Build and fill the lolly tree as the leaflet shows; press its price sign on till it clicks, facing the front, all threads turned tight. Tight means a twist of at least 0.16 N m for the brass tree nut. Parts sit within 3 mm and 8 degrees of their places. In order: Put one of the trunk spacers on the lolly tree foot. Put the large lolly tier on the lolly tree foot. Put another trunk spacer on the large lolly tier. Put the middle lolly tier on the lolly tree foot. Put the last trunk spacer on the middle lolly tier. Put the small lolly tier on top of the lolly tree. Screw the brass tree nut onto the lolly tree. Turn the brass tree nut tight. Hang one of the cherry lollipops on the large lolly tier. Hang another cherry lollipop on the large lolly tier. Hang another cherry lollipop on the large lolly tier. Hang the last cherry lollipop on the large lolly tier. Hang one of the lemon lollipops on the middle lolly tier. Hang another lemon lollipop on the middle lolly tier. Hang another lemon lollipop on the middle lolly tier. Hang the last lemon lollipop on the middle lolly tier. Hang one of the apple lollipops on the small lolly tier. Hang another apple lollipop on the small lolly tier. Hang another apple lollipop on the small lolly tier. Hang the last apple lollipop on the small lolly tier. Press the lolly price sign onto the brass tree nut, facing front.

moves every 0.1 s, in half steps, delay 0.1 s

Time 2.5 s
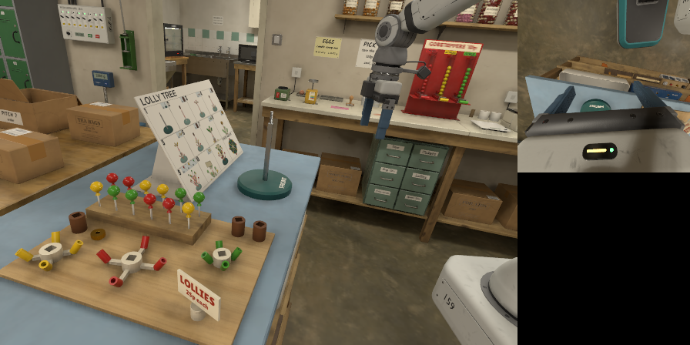C524 R579549435500600499498499400110e613453358

hold
B504500495
B513500481
R497500501 B525499460
B535498440
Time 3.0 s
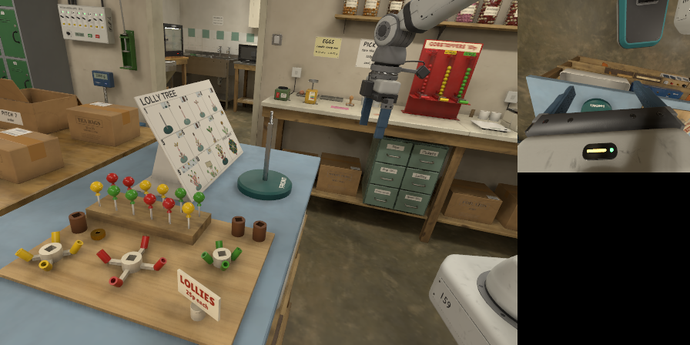C524 R577549437500600500495500400110e609453359

R499502502 B542498424
R503500499 B545498414
R502500501 B543497414
B535498420
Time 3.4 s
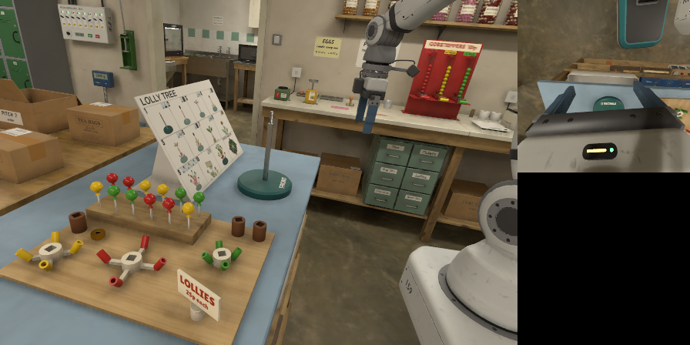C524 R576550447500600499480499402110e596453365

B523498435
hold
R499500502
R501498498
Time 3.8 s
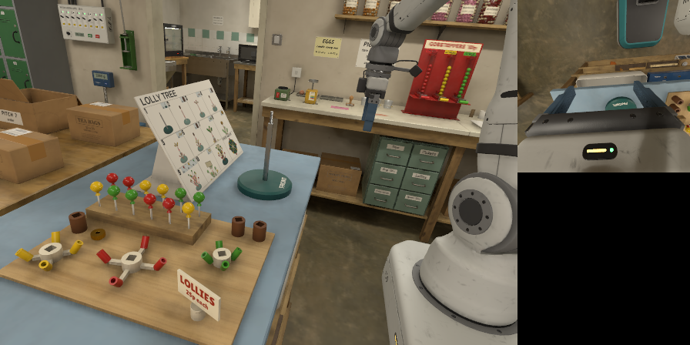C524 R581550450500600499470499405110e593453367

R499498497
hold
hold
hold
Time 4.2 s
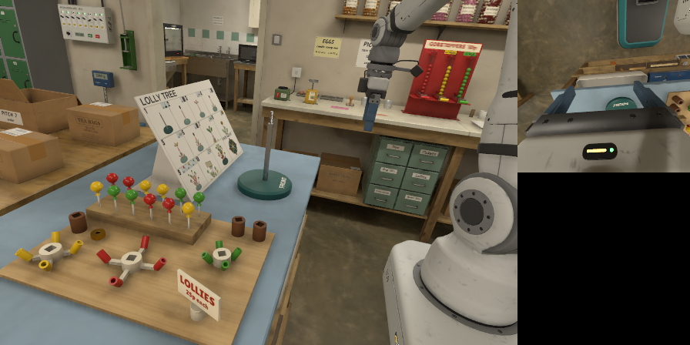C524 R581549450500600499470499405110e593453367

hold
hold
R488502491 B500500500
R475506482
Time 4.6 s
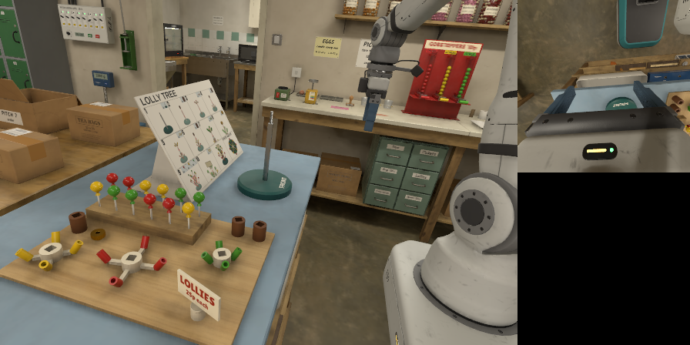C524 R581549450500600499470499405110e593453366

R452514464501500498500
R433522451500498494500
R423528438499494487500
R420532435498492482489
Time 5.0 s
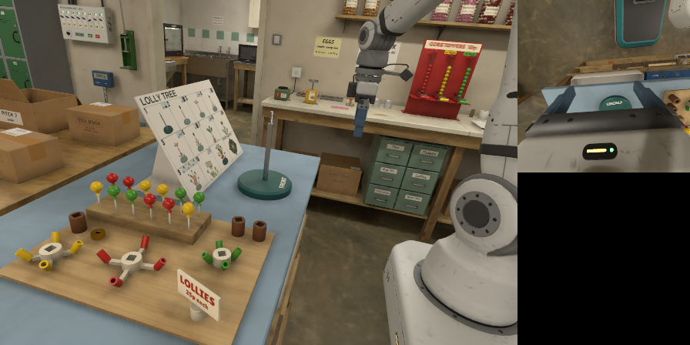C524 R569553441505600500472501404110e590452362

R420536435498492478500
R422540434498490476473
R424540435497490473500
R425542433497490473474
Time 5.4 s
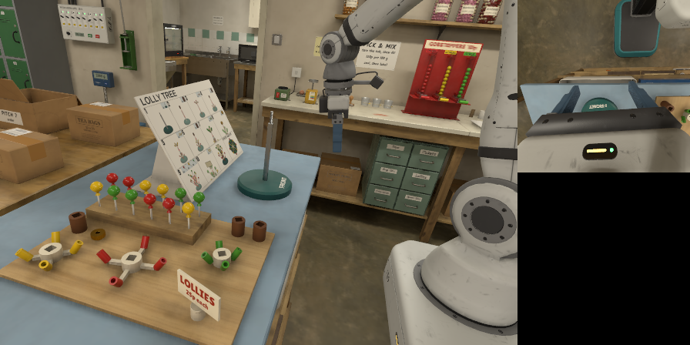C524 R554561428522598499478504402083e583453363

R424540435495490473500
R424542435495490473476
R424540435495490473500
R425542433495492473485
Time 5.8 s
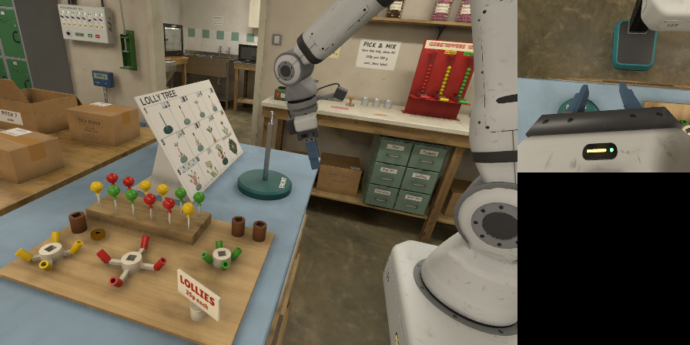C524 R541568417538592500485506401052e573456366

R425540433493492474500
R427538434493492474500
R424536435493492474500
R424534437493492474500
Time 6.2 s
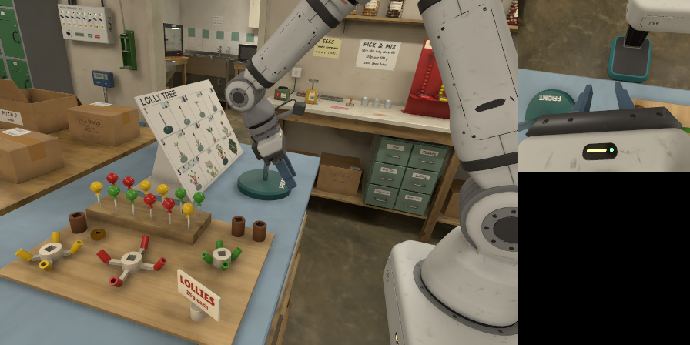C524 R524576402557582499493504400042e549466368

R425532439493492474500
R430528443493494478500
R438524450495496485500
R445518458497498490500
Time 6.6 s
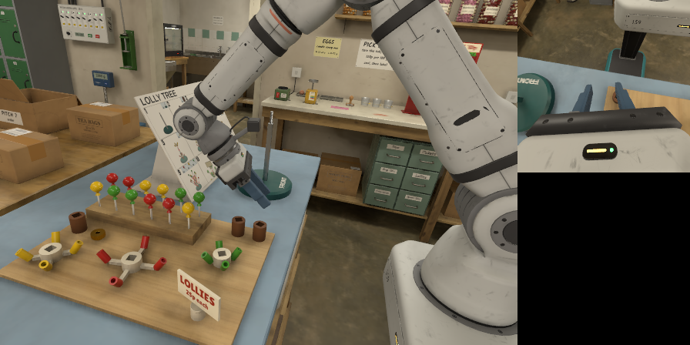C524 R509582391569572499498501400042e532477366

R455516468
R463512473
R477510483
R487504489
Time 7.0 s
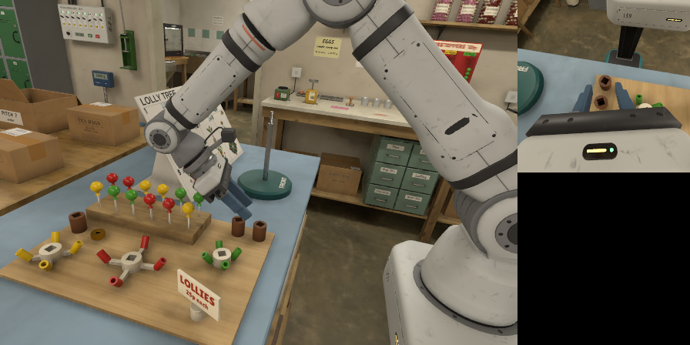C524 R501585385571570499498500400042e526482364

R493502495
hold
hold
R502500501
hold
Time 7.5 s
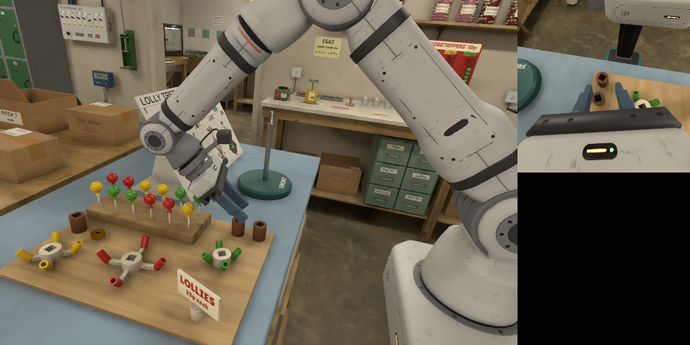C524 R501585384571571499498500400042e525483364

hold
hold
R508508501
R516520502
R528534504
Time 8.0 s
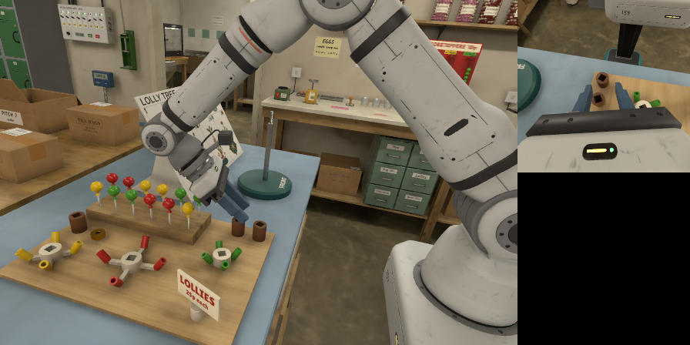C524 R502587385571571499498500400042e525483364

R535542505
R538542502
R534536500
R526528499
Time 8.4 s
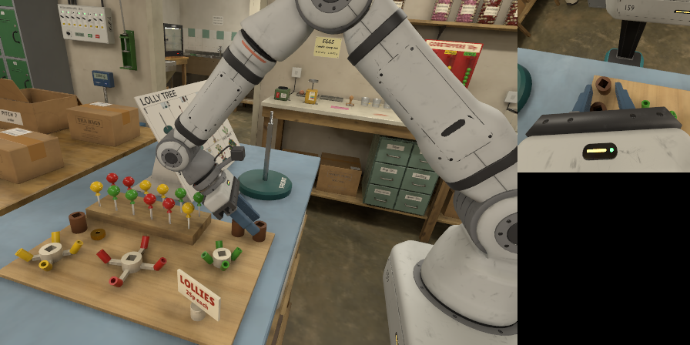C524 R509595385571571499498500400042e525484366

R519518501
hold
R504502500
hold
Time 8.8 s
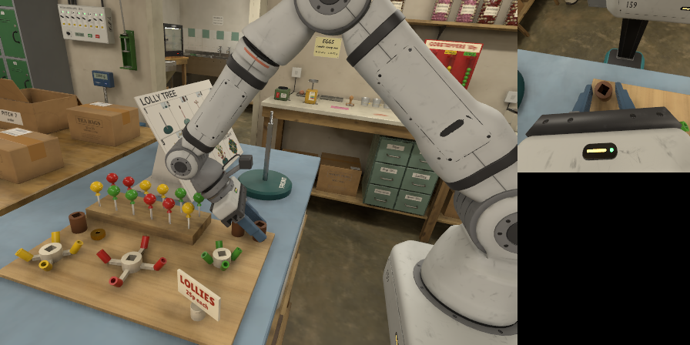C524 R512597385571571499498500400042e525484366

R500500500500500500460
R500500500500500500460
R500500500500500500460
R500500500500500500461
hold
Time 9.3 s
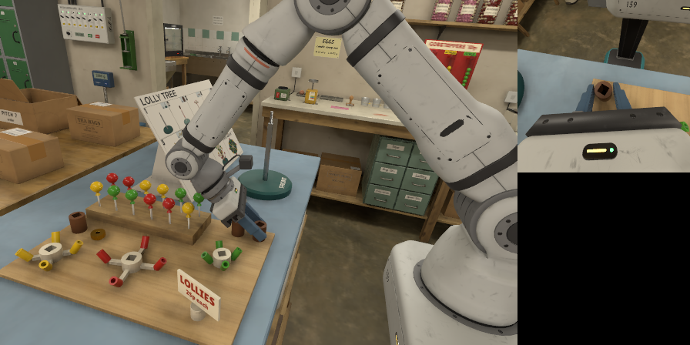C524 R511598385571571499498500400029e525484366

hold
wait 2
R500490500
R500478500
R499454504
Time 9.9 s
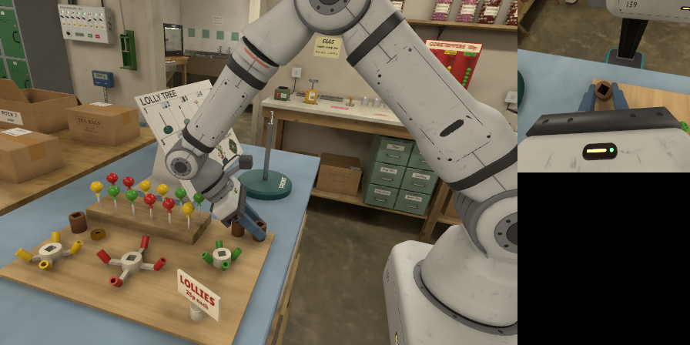C524 R511597385571571499498500400029e526483366

R498436512
R493420529500498500500
R492416544500494500500
R487418561499490502500
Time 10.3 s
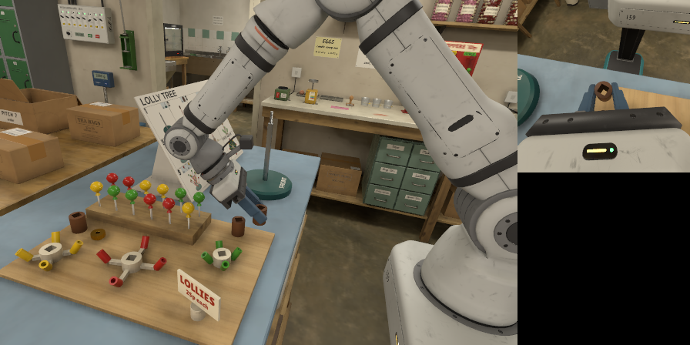C524 R510583389570571499499500400029e532477366

R487422572499484502500
R490428582499480502500
R491432586502478501500
R490436588502478501500
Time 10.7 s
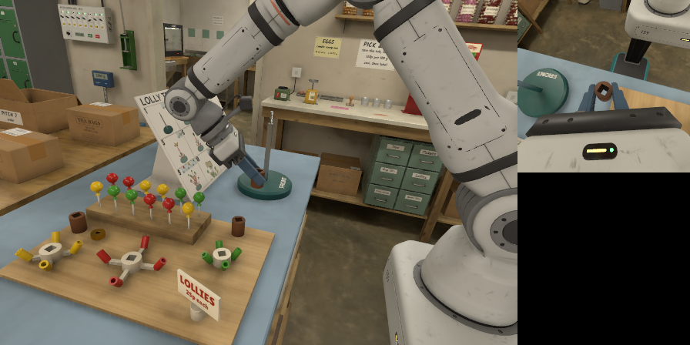C524 R508568403569572506510499401029e538473369

R489438590502476501500
R488440592500476500500
R488440592501476498500
R486442593503478499500
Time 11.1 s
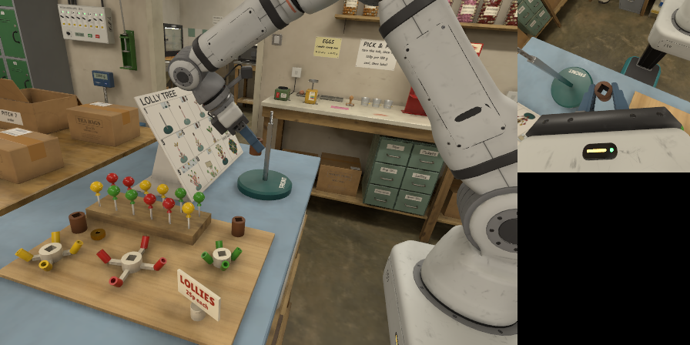C524 R506556422567573517525499403029e540473373

R482442592503478499500
R482444587503478497500
R479446582501480496500
R479454571501486496500
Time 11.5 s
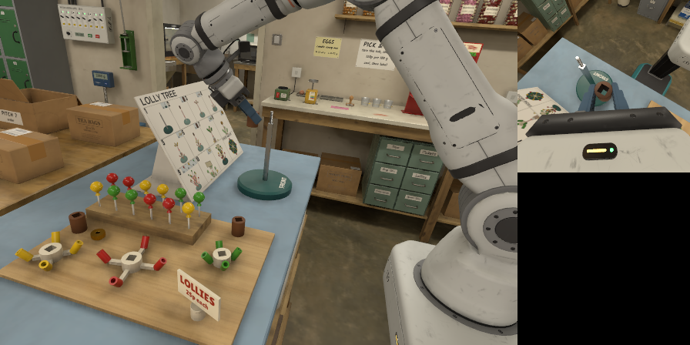C524 R503545439564571528540500408029e539475377

R479458561501490498500
R482468547
R488474536
R493484525
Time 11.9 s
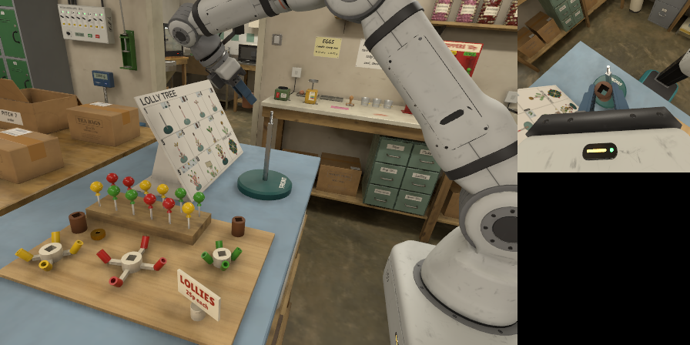C524 R499537451563571531545499411029e537480382

R496488516
hold
R499498502
hold
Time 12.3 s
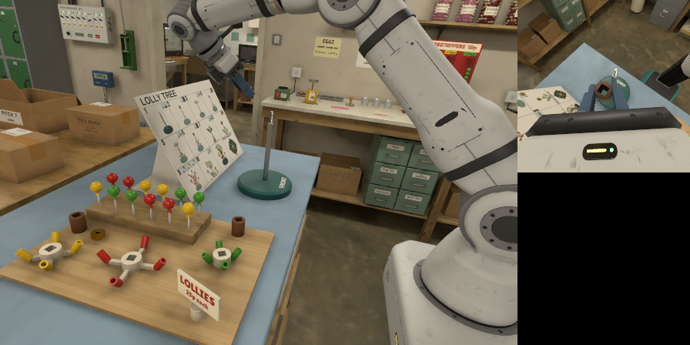C524 R498535454563571531545500411029e536481383

hold
hold
R522502500
R545506500
R572508502501500503500
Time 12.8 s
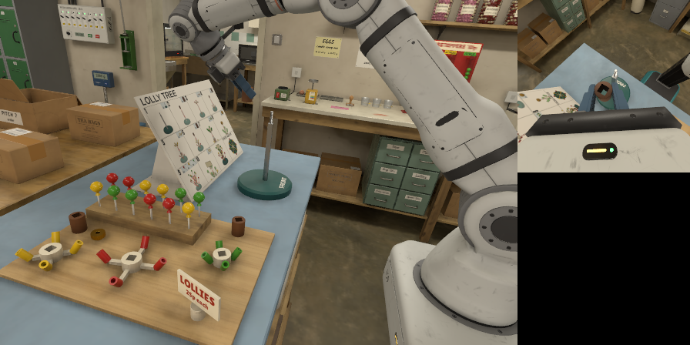C524 R502536454563571532545500411029e539478382

R583512502500500504500
R571518499499502504500
R548526499
R522538500
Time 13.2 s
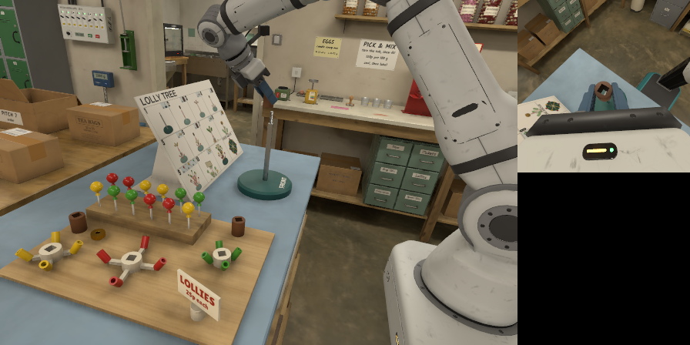C524 R515539454562572531544501410029e548471380

R506546500
R500546500
R500542500
R500532500
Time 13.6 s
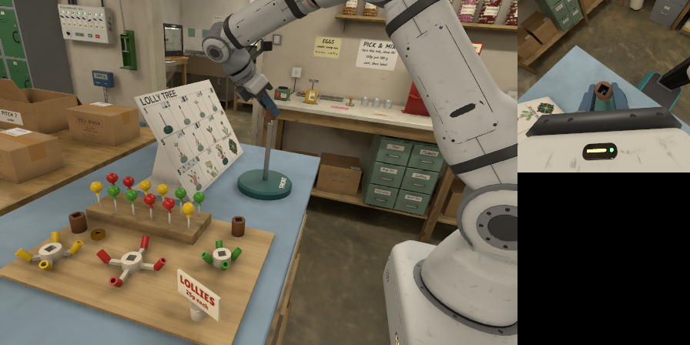C524 R516548454562572531544500410028e547472381

R500520500
hold
R500502500
hold
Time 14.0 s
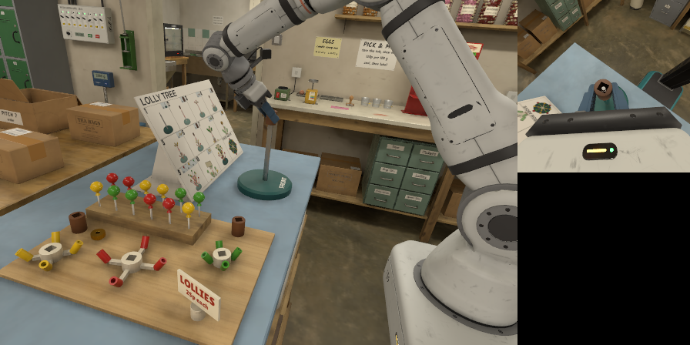C524 R516551454562572531544500410028e546473382

hold
R500512500
R500530500
R500560500
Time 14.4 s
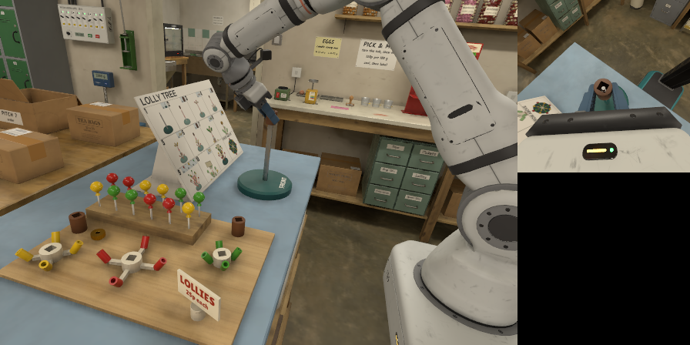C524 R516552454562572531544501410028e545474382

R499592502
R499620502
R499620502
R499610502
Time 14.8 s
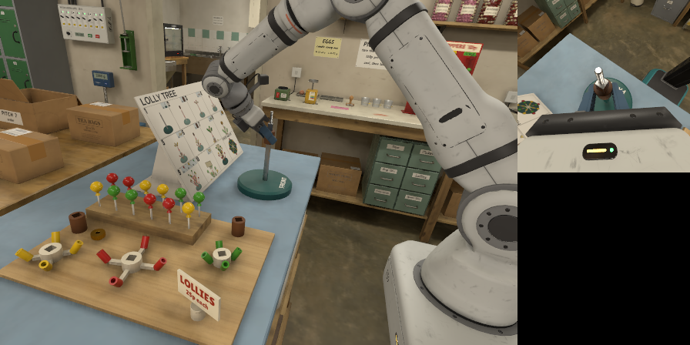C524 R516572454563572531544500410029e540480387

R499606502
R499596502
R499580502
R499550502
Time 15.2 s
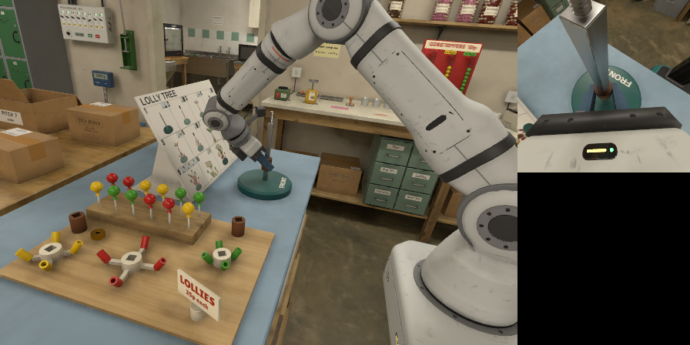C524 R516591454562572531544500410029e534489391

R501526503
R501510503
hold
hold
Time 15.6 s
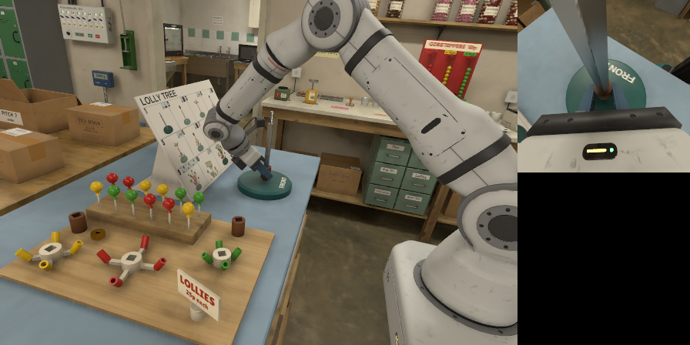C524 R516594454562572531544500410029e533491392

hold
R501502503
R501506503
R501508503
R501508503
hold
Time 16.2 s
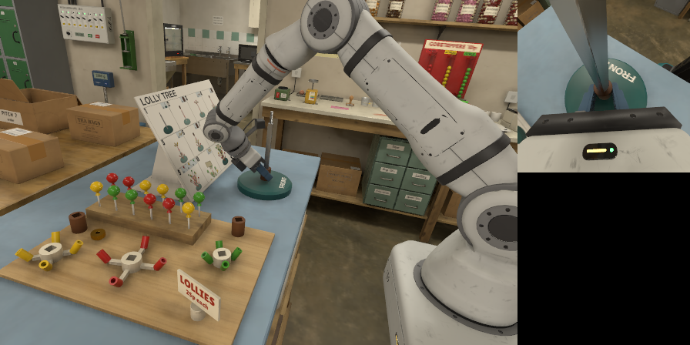C524 R516596454562572531544500410029e533491393

hold
hold
R502500501500500500513
hold
hold
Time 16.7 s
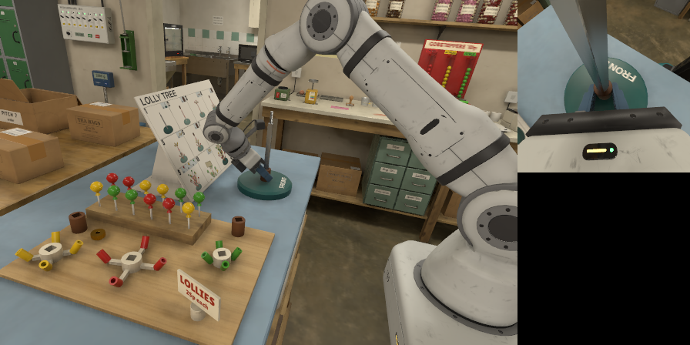C524 R516596454562572531544500410032e532492393

R502498501
hold
hold
hold
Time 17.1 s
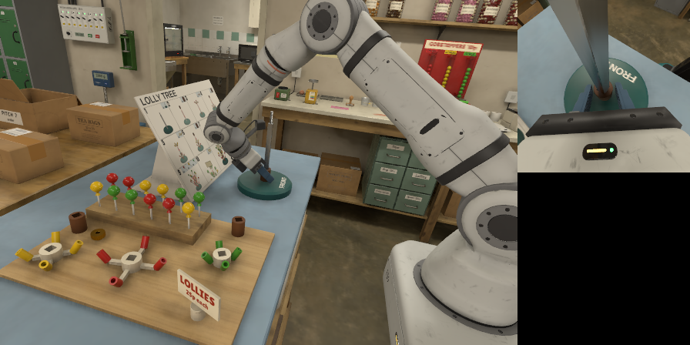C524 R516596454562572531544500410042e533491393

R493492495
R486484492
R472468483
R459456474
R446448456500498500500
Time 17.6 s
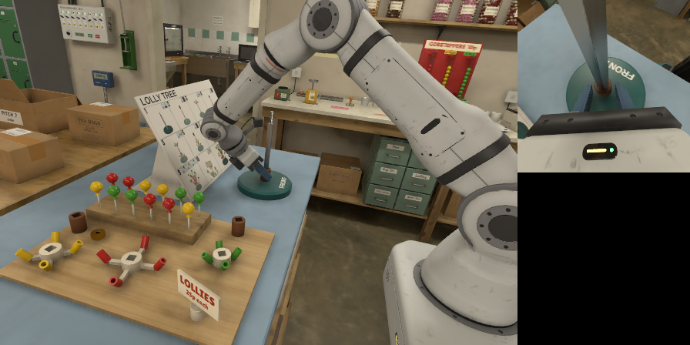C524 R513592452562572531544500410042e532490390

R439448442
R435452430501496498500
R433458423501494498500
R433466417501494498500
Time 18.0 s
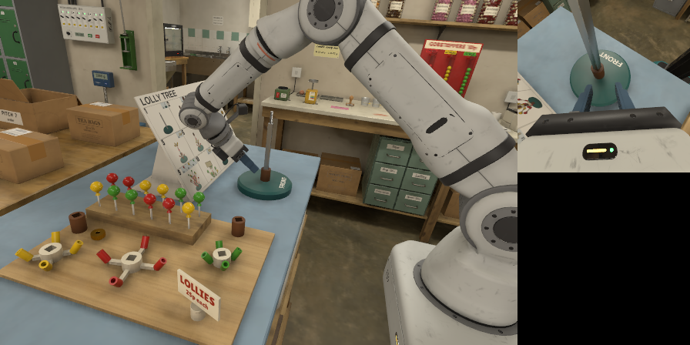C524 R500582440562571533546501411042e528487380

R437470414501494496503
R439476413501494496500
R438480410501494496500
R438484410501494496500
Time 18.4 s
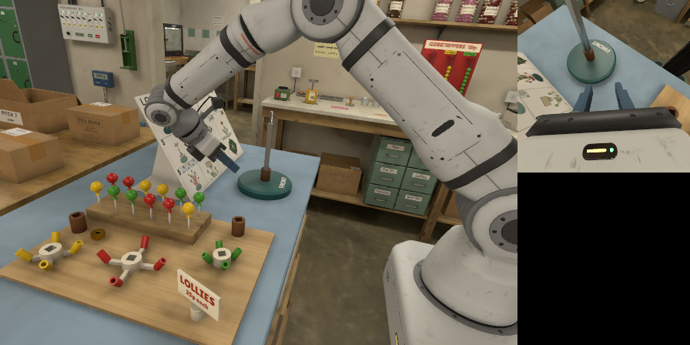C524 R487576423562570536550500413045e523487370

R439486408501494496500
R441492407501494498500
R441496407500494500503
R441502407499494502500
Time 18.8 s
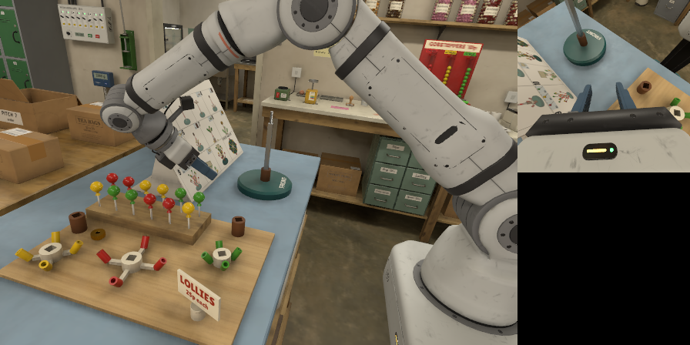C524 R475574405561568540554500416048e517491360

R439506406497494501500
R440510404497494501500
R442516405497494501500
R443520408499494504500
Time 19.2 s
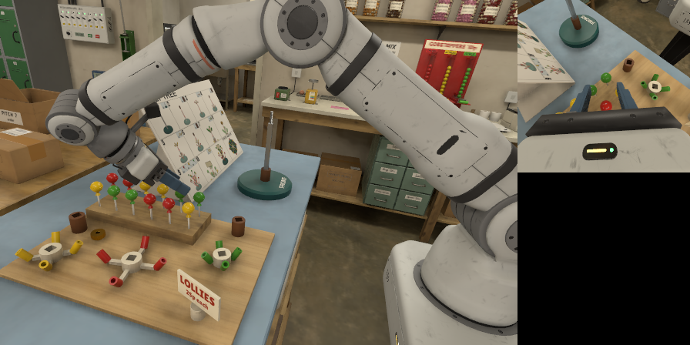C524 R463575386559569542558500418048e511498350

R445524408499494504500
R446530411499494502500
R451536415497496501500
R458538426497496501500
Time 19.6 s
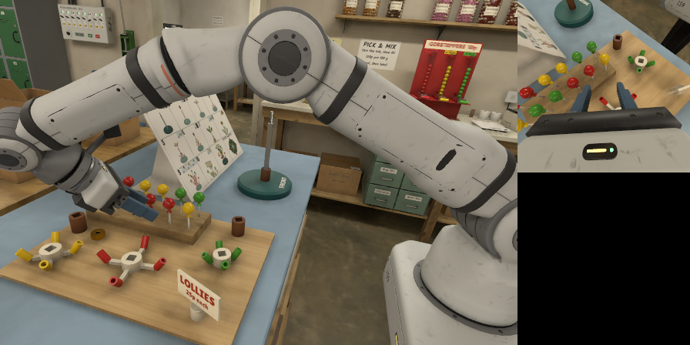C524 R451580368556570544561500421048e505509340

R464536437
R474534451500498500500
R482532463
R491524479
